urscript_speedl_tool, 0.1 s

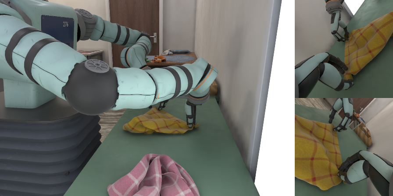R 131 285 646, 0 100 1, 16 -1 99, 0, tips 13 36 102, 18 47 104, 3 48 104. L 26 271 785, -1 100 0, -90 0 43, 26, tips 13 -20 104, 18 -58 105, 3 -58 105. Base. Camera 297, 0 29 96, 100 1 0

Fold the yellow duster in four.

speedl(in_tool([0.000, 0.000, 0.000, 0.00, 0.00, 0.00]), a=5) # right
rq_move(255) # right
set_thumb([0.000, 0.000, 0.000]) # right
set_index([0.000, 0.000, 0.000]) # right
set_middle([0.000, 0.000, 0.000]) # right
speedl(in_tool([0.000, 0.000, 0.000, 0.00, 0.00, 0.00]), a=5) # left
rq_move(197) # left
set_thumb([0.000, -0.009, 0.000]) # left
set_index([0.000, 0.012, 0.000]) # left
set_middle([0.000, 0.012, 0.000]) # left
set_base([0.000, 0.000, 0.00])
